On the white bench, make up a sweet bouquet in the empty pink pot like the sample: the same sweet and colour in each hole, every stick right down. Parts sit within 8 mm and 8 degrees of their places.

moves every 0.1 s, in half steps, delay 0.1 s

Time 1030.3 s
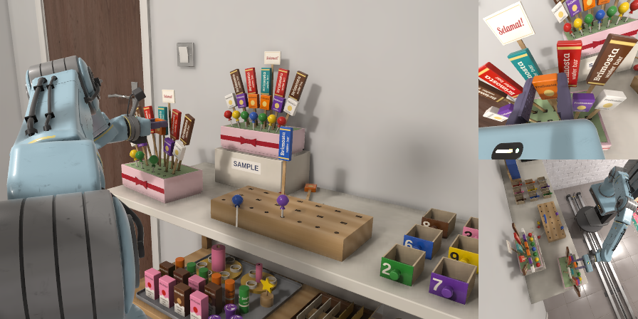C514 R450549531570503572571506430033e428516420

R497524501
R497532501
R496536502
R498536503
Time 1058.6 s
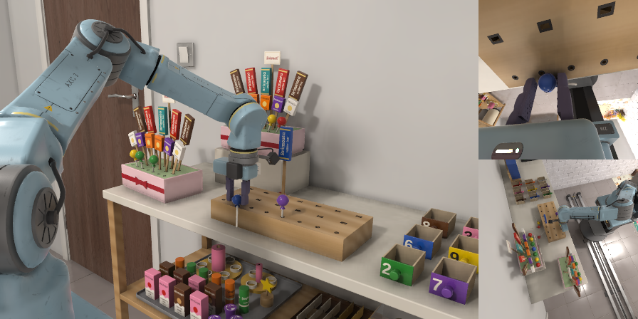C514 R502586474498600500577502436033e435501444

R500500500500500500489
hold
hold
hold
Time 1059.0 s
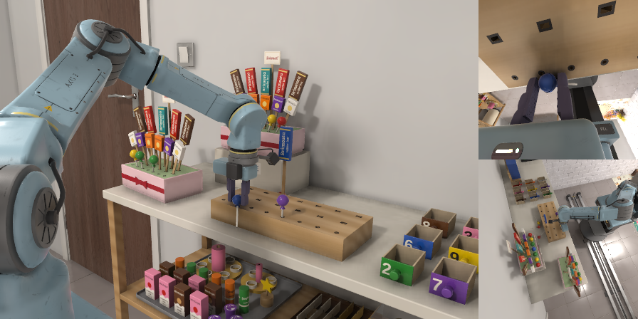C514 R502586474498600500577502436027e435501444

R500500500498500499492
hold
R500500500500500500500
R500490500500500500504e496498499
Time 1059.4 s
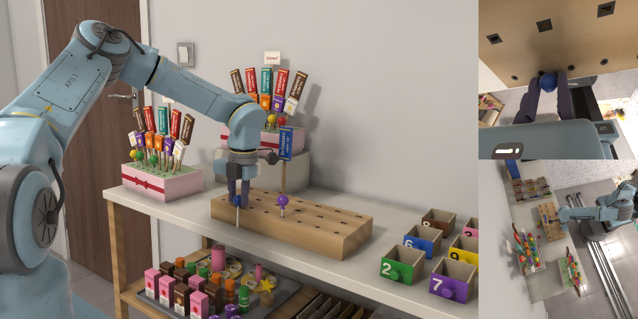C514 R502586474498600500577501436026e435501444

R500474500e493490496
R500452500e496476488
R501436498e498464482
R503448499e498472484
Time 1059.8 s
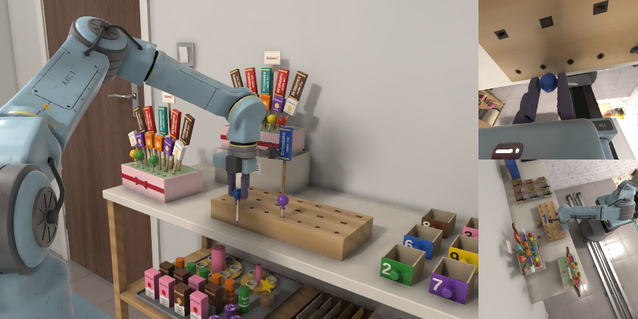C514 R502579474498600500577501436026e434496442

hold
hold
R500500500
R500498500
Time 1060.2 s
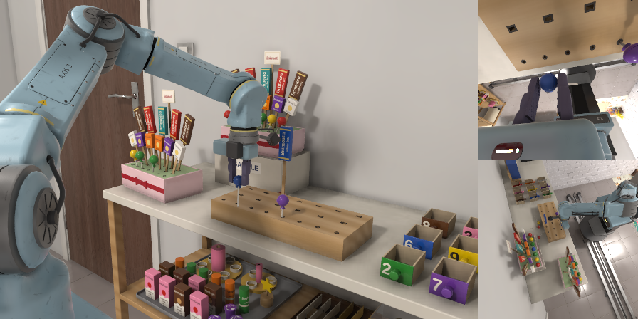C514 R503574474498600500577501436026e434495441

R497474505504506498500
R490446510507514493500
R466430525508526491500
R438434545507540493500
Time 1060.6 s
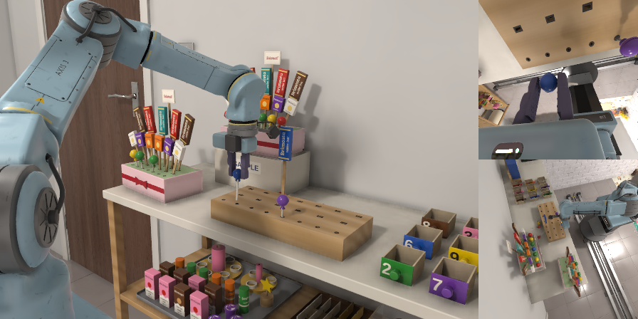C514 R499565476502600504570501428026e429490438

R419446559508546491500
R412460561510546492500
R407472565511544491500
R407478565511544488500e420524497
